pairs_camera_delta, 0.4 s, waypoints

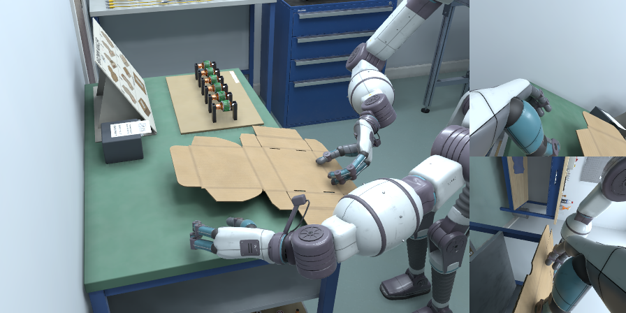R 266 33 1342, -89 46 3, 20 44 -88, 79, tips 20 9 153, 33 108 154, 9 108 155. L -43 160 1092, -42 -11 90, 90 -16 40, 60, tips 22 -18 153, 34 -98 155, 9 -99 154. Base. Camera 1656, 0 -84 -55

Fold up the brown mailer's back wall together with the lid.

R: position x=+0 y=+4 z=+2 rotation rx=+0.0 ry=+0.0 rz=-0.1 grip=+1 thumb thumb_x=+2 thumb_y=-1 thumb_z=+0 index index_x=+0 index_y=+0 index_z=+0 middle middle_x=+0 middle_y=+0 middle_z=+0 | L: position x=-16 y=-31 z=+46 rotation rx=+0.0 ry=+0.4 rz=+0.3 thumb thumb_x=+0 thumb_y=+1 thumb_z=+0 index index_x=+0 index_y=+0 index_z=+0 middle middle_x=+0 middle_y=+1 middle_z=+0
